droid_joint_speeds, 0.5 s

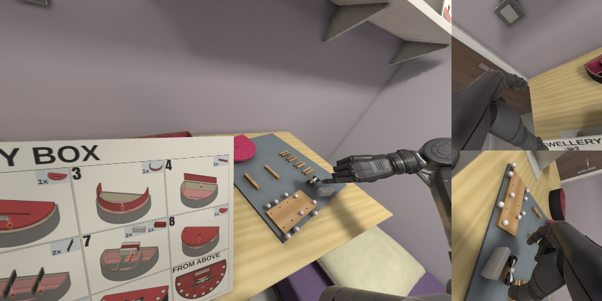R joints 130 126 -75 94 121 -101 -98, 240 -608 90, 46 -19 -87, 39 92 0, 52, tips 15 1 124, 15 92 126, 6 44 74, -10 40 66, -21 39 60. L joints 150 18 -67 69 86 -115 52, 510 83 406, 0 0 -100, -100 0 0, 96, tips 15 12 123, 23 -106 124, 6 -106 125, -10 -40 67, -21 -39 60. Torso joints 96. Base. Head -38 22. Camera 228 -60 390, 57 -57 -59, -59 -78 19

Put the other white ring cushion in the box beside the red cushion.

[0.01, 0.01, -0.01, 0.00, 0.00, 0.01, -0.02, 0.46, 0.000, 0.000, 0.000, 0.000, 0.000, 0.000, 0.000, 0.000, 0.000, 0.000, 0.000, 0.000, 0.000, 0.000, 0.000, 0.00, 0.00, 0.00, 0.00, 0.00, 0.00, 0.00, 0.00, 0.000, 0.000, 0.000, 0.000, 0.000, 0.000, 0.000, 0.000, 0.000, 0.000, 0.000, 0.000, 0.000, 0.000, 0.000, -0.001, 0.000, 0.000, 0.000, 0.00, 0.00]
